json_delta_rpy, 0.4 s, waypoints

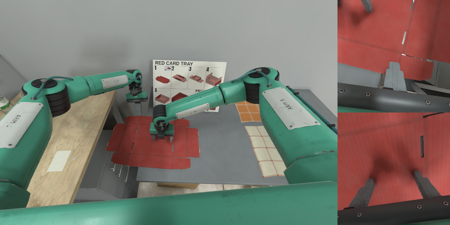R 484 1 875, 0 0 -100, -15 -99 0, 80. L 641 125 920, -46 -4 -89, 7 99 -8, 0. Base. Head -4 50. Camera 133 -6 1526, 63 -5 -77, -8 -100 0

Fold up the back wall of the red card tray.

{"right": {"position": {"x": 0.0, "y": 0.2, "z": -3.8}, "rotation": {"roll": 0.2, "pitch": 0.1, "yaw": 0.0}}, "left": {"position": {"x": 10.8, "y": -1.0, "z": -9.0}, "rotation": {"roll": -3.8, "pitch": -0.1, "yaw": 1.3}}}
